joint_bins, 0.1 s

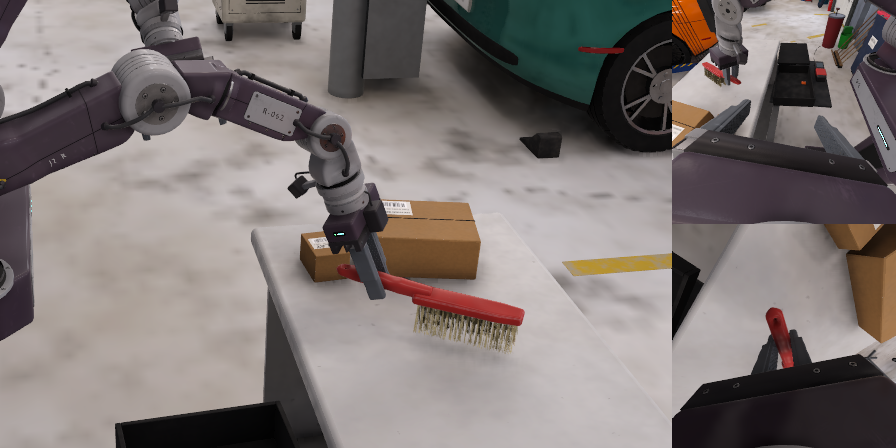R joints -8 56 60 -11 43 48, 652 -138 83, 37 -8 -93, 53 84 14, 22. L joints 28 24 109 53 83 30, 397 134 239, 9 -85 -52, -98 2 -19, 110. Torso joints 758. Camera 190 -1471 927, 25 85 -47, 97 -25 6

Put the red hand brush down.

128 127 132 124 128 119 28 128 128 128 128 128 128 255 128
